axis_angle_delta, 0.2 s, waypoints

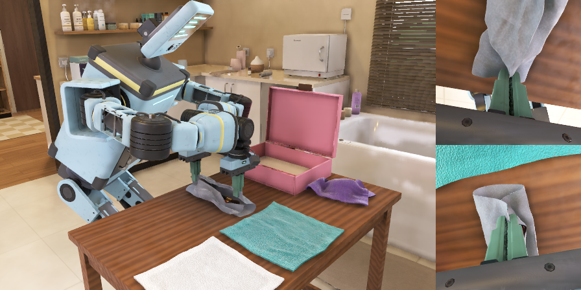R 498 -182 787, -2 -2 -100, -49 -87 3, 2. L 317 -72 774, -1 -2 -100, -49 -87 3, 2. Base. Camera 754 -1196 1287, -28 91 -31, 96 29 -3

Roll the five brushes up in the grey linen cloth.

right position: 0.7 1.3 0.1; rotation: -0.91 0.41 0.00 2.4; gripper: 0.1
left position: 0.7 1.2 -0.4; rotation: -0.83 0.55 0.00 2.3; gripper: 0.0
base: 0.0 0.0 0.0
